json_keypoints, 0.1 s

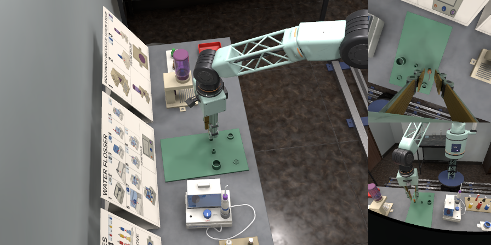R 1018 -368 79, 0 0 -100, 21 -98 0, 35. Camera 1123 667 1546, 0 -59 -81, -99 9 -6
{"arm": {"points": [1018.4, -368.0, 199.1, 1012.3, -341.2, 79.1, 1023.6, -395.3, 79.1]}}

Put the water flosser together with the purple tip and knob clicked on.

{"arm": {"points": [1017.4, -367.6, 177.1, 1012.3, -341.2, 56.9, 1023.7, -395.3, 57.3]}}
